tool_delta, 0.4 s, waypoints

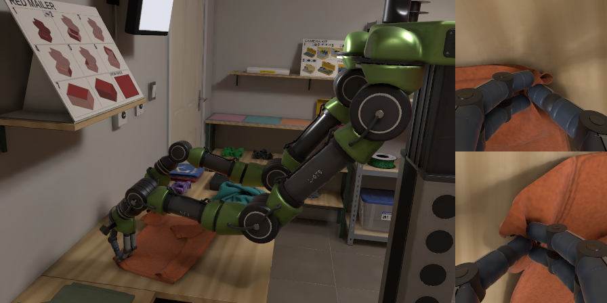R -238 607 1404, -10 99 3, 99 10 4, 0, tips 0 -8 145, 12 4 147, -12 4 147. L -293 644 1123, -9 100 3, -83 -9 55, 0, tips 0 6 146, 12 -6 146, -12 -7 147. Base. Camera 678, 1 27 96, 100 -4 0

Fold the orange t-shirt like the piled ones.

R485528482510505497501t500522488i500481490m500483491 L499492493489503500501t500477486i500517491m500518491 B500500500
